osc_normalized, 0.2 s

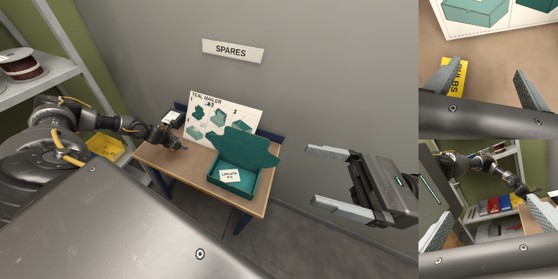R 338 -57 511, -21 97 -7, 97 20 -11, 110. L 494 458 91, 57 -15 -81, -30 -95 -3, 81. Base. Camera 117 40 772, 54 34 -77, 53 -85 0

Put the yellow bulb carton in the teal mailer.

[0.000, 0.000, 0.000, 0.000, 0.000, 0.000, -1.00, -0.040, 0.232, -0.092, -0.053, -0.072, 0.037, -0.47, 0.000, 0.000, 0.000]
